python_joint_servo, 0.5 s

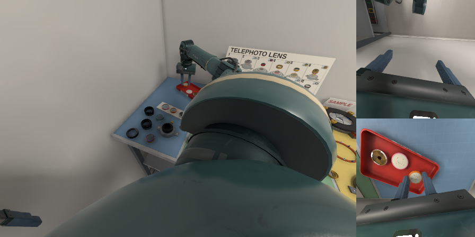R joints 48 71 -33 50 -111 94 -139, 400 -678 897, 0 -1 -100, 93 36 -1, 32. L joints 77 46 -73 127 87 -102 80, 347 152 958, 1 1 -100, 0 100 1, 110. Torso joints 376. Base. Head -58 47. Camera 72 -67 1304, 36 -58 -73, -85 -53 0
right.servo_j([0.842, 1.239, -0.582, 0.877, -1.937, 1.641, -2.422])
right.gripper.move(0.032)
left.servo_j([1.352, 0.794, -1.275, 2.222, 1.524, -1.782, 1.399])
left.gripper.move(0.110)
torso.move(0.376)
base.move(0.000, 0.000, 0.000)
head.move(-1.008, 0.821)

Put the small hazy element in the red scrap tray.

right.servo_j([0.815, 1.213, -0.592, 0.834, -1.931, 1.595, -2.440])
right.gripper.move(0.000)
